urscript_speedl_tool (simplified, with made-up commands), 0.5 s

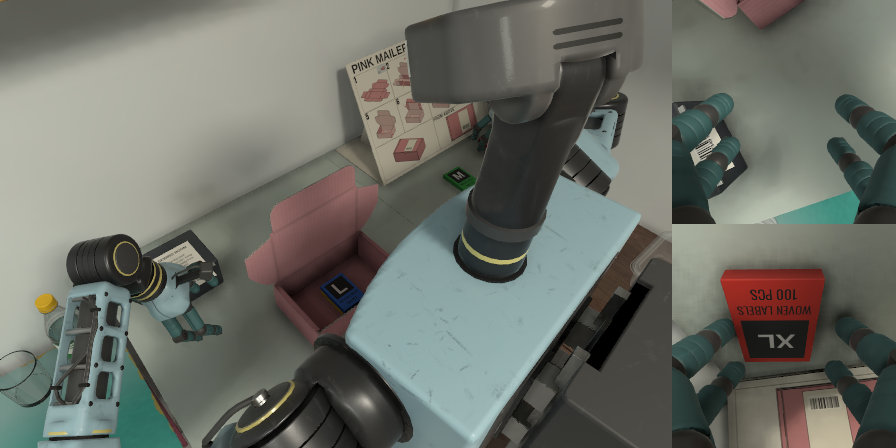R 413 768 1058, -14 95 29, -89 0 -45, 69, tips 18 -41 131, 19 44 131, -19 40 131, -19 -39 131. L -227 671 449, 33 90 28, 19 23 -95, 70, tips 19 43 131, 19 -43 131, -19 -43 131, -19 43 131. Base. Camera 1639, -1 72 69, 100 1 0

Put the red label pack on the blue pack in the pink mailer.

right: speedl(in_tool([0.000, 0.000, 0.000, 0.00, 0.00, 0.00]), a=5)
right: rq_move(168)
right: set_thumb([0.000, 0.006, 0.000])
right: set_index([0.000, -0.005, 0.000])
right: set_middle([0.000, -0.012, -0.002])
right: set_ring([0.000, 0.008, 0.000])
left: speedl(in_tool([0.000, 0.000, 0.000, 0.00, 0.00, 0.00]), a=5)
left: rq_move(95)
left: set_thumb([0.000, 0.000, 0.000])
left: set_index([0.000, 0.000, 0.000])
left: set_middle([0.000, 0.000, 0.000])
left: set_ring([0.000, 0.000, 0.000])
set_base([0.000, 0.000, 0.000])
